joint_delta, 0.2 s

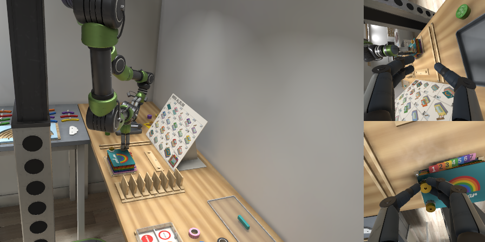R joints -60 3 76 21 -44 146, 287 188 869, 1 0 -100, -12 -99 0, 12, tips 0 -15 144, 12 12 145, -12 16 146. L joints 39 29 45 2 -94 -163, 400 434 949, -52 -69 -50, 24 45 -86, 40, tips 0 29 146, 12 -28 147, -12 -28 147. Torso joints 822. Base. Camera -83 -1160 1629, 41 82 -39, 91 -40 12

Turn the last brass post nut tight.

R490493504437530608489t500515494i500490497m500484494 L500499501500499500501t500499500i500501500m500501500 B500500500
